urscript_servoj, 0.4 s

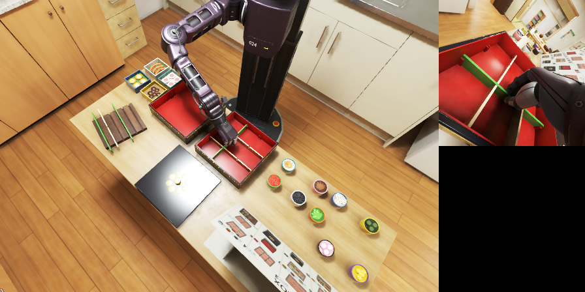R joints 92 23 -112 90 98 -28 -14, 516 55 36, 7 5 -100, 26 96 6, 1, tips 12 33 105, 20 47 105, 5 46 106, -9 35 49, -18 34 45. Torso joints 591. Base. Camera 953 211 879, -42 -19 -89, -45 89 2
servoj([1.6065, 0.4071, -1.9543, 1.5723, 1.7174, -0.4963, -0.2479])
rq_move(252)
set_thumb([0.012, 0.033, 0.105])
set_index([0.020, 0.047, 0.105])
set_middle([0.005, 0.046, 0.106])
set_ring([-0.009, 0.035, 0.049])
set_little([-0.018, 0.034, 0.045])
set_torso([0.591])
set_base([0.000, 0.000, 0.0000])

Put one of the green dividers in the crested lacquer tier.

servoj([1.6038, 0.4060, -1.9532, 1.5685, 1.7191, -0.4971, -0.2521])
rq_move(197)
set_thumb([0.012, 0.024, 0.105])
set_index([0.020, 0.055, 0.105])
set_middle([0.005, 0.055, 0.106])
set_ring([-0.009, 0.035, 0.050])
set_little([-0.018, 0.034, 0.046])
